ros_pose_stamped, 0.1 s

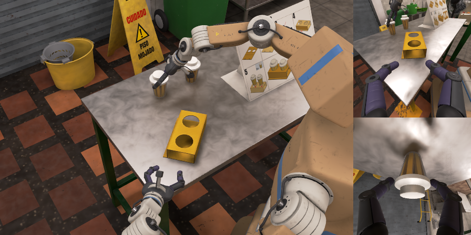R 681 -248 86, 55 3 -83, -5 100 1, 80, tips 0 -49 146, 0 47 147. L 437 150 98, 20 -92 -35, -98 -20 -2, 59, tips 0 38 146, 0 -38 146. Base. Camera 71 785 1126, 32 -61 -73, -89 -45 -1
right_pose: {position: {x: 0.6808, y: -0.2477, z: 0.0856}, orientation: {x: -0.022, y: 0.957, z: 0.010, w: 0.289}}
right_gripper: {position: 0.0799}
right_thumb: {thumb_x: 0.0000, thumb_y: -0.0490, thumb_z: 0.1461}
right_index: {index_x: 0.0000, index_y: 0.0475, index_z: 0.1466}
left_pose: {position: {x: 0.4368, y: 0.1504, z: 0.0985}, orientation: {x: 0.633, y: -0.522, z: 0.448, w: 0.356}}
left_gripper: {position: 0.0594}
left_thumb: {thumb_x: 0.0000, thumb_y: 0.0383, thumb_z: 0.1459}
left_index: {index_x: 0.0000, index_y: -0.0377, index_z: 0.1462}
base: {forward: 0.0000, left: 0.0000, turn_left: 0.000}

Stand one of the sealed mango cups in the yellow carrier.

right_pose: {position: {x: 0.6835, y: -0.2478, z: 0.0813}, orientation: {x: -0.023, y: 0.956, z: 0.007, w: 0.293}}
right_gripper: {position: 0.0819}
right_thumb: {thumb_x: 0.0000, thumb_y: -0.0496, thumb_z: 0.1461}
right_index: {index_x: 0.0000, index_y: 0.0491, index_z: 0.1466}
left_pose: {position: {x: 0.4366, y: 0.1504, z: 0.0986}, orientation: {x: 0.632, y: -0.522, z: 0.448, w: 0.356}}
left_gripper: {position: 0.0598}
left_thumb: {thumb_x: 0.0000, thumb_y: 0.0384, thumb_z: 0.1459}
left_index: {index_x: 0.0000, index_y: -0.0380, index_z: 0.1463}
